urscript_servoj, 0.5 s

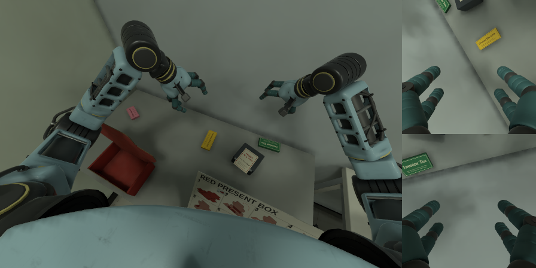R joints 40 42 -26 116 48 -97 -24, 539 -218 1128, 51 12 -85, 35 87 34, 80, tips 19 -48 131, 19 48 131, -19 48 131, -19 -48 131. L joints 53 36 -37 122 65 -101 10, 469 95 1168, 35 -34 -87, -52 71 -48, 78, tips 19 47 131, 19 -48 131, -19 -47 131, -19 47 131. Torso joints 811. Base. Head 8 58. Camera 121 11 1496, 53 7 -85, 14 -99 0
servoj([0.7017, 0.7383, -0.4550, 2.0282, 0.8452, -1.6877, -0.4175]) # right
rq_move(73) # right
set_thumb([0.019, -0.048, 0.131]) # right
set_index([0.019, 0.048, 0.131]) # right
set_middle([-0.019, 0.048, 0.131]) # right
set_ring([-0.019, -0.048, 0.131]) # right
servoj([0.9331, 0.6287, -0.6534, 2.1267, 1.1327, -1.7549, 0.1760]) # left
rq_move(77) # left
set_thumb([0.019, 0.047, 0.131]) # left
set_index([0.019, -0.048, 0.131]) # left
set_middle([-0.019, -0.047, 0.131]) # left
set_ring([-0.019, 0.047, 0.131]) # left
set_torso([0.811])
set_base([0.000, 0.000, 0.0000])
set_head([0.1409, 1.0097])

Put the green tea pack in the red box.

servoj([0.5740, 0.7089, -0.4969, 1.8427, 0.6882, -1.6361, -0.1768]) # right
rq_move(77) # right
set_thumb([0.019, -0.047, 0.131]) # right
set_index([0.019, 0.047, 0.131]) # right
set_middle([-0.019, 0.047, 0.131]) # right
set_ring([-0.019, -0.047, 0.131]) # right
servoj([0.9799, 0.4546, -0.9400, 1.7605, 1.0270, -1.6926, -0.2173]) # left
rq_move(78) # left
set_index([0.019, -0.047, 0.130]) # left
set_base([0.000, 0.000, -0.0001])
